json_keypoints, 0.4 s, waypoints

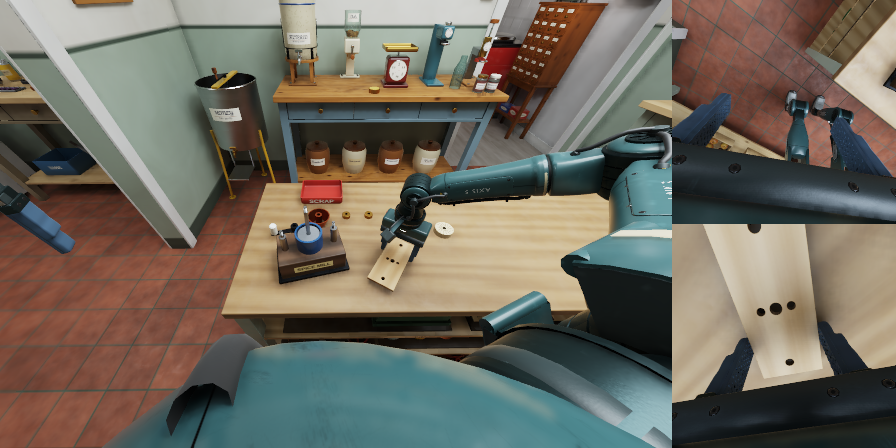R 391 -340 28, 0 0 -100, 81 58 0, 71. L 421 292 300, 0 0 -100, 0 -100 0, 110. Base. Head -23 46. Camera 104 -31 531, 64 -27 -72, -39 -92 0
{"right": {"points": [390.9, -340.0, 148.2, 354.3, -366.5, 28.0, 428.4, -313.6, 28.3]}, "left": {"points": [421.0, 291.9, 419.8, 421.0, 227.0, 299.8, 420.9, 357.0, 299.8]}, "base": [0.0, 0.0, 0.000], "head": [-0.398, 0.799]}

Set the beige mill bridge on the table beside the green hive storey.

{"right": {"points": [391.0, -340.1, 136.2, 358.6, -363.6, 16.1, 424.1, -316.5, 16.3]}, "left": {"points": [420.8, 292.0, 419.1, 420.9, 227.0, 299.1, 420.7, 357.0, 299.1]}, "base": [-0.4, 0.1, 0.000], "head": [-0.397, 0.798]}
